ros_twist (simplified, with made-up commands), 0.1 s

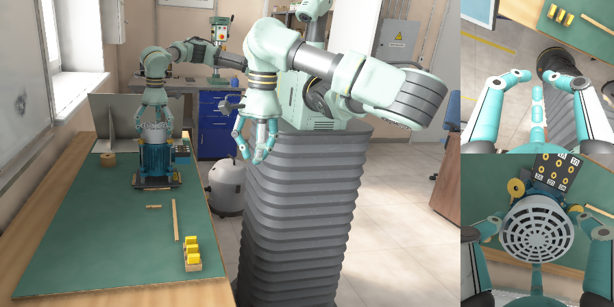R 548 -107 222, 0 0 -100, 17 99 0, 99, tips 0 -58 147, 50 27 147, -50 27 147. L 329 411 317, 0 0 -100, 79 -62 0, 22, tips 0 19 147, 16 -9 147, -16 -9 146. Base. Camera 540 1053 576, -22 -91 -36, -98 21 6

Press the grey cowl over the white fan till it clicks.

right_twist: {linear: {x: 0.000, y: -0.004, z: -0.026}, angular: {x: 0.00, y: 0.00, z: 0.00}}
right_gripper: {position: 0.084}
right_thumb: {thumb_x: 0.000, thumb_y: 0.011, thumb_z: -0.005}
right_index: {index_x: 0.000, index_y: 0.000, index_z: 0.000}
right_middle: {middle_x: 0.010, middle_y: -0.005, middle_z: -0.005}
left_twist: {linear: {x: 0.000, y: 0.000, z: 0.000}, angular: {x: 0.00, y: 0.00, z: 0.00}}
left_gripper: {position: 0.021}
left_thumb: {thumb_x: 0.000, thumb_y: 0.000, thumb_z: 0.000}
left_index: {index_x: 0.000, index_y: 0.000, index_z: 0.000}
left_middle: {middle_x: 0.000, middle_y: 0.000, middle_z: 0.000}
cmd_vel: {linear: {x: 0.000, y: 0.000}, angular: {z: 0.00}}
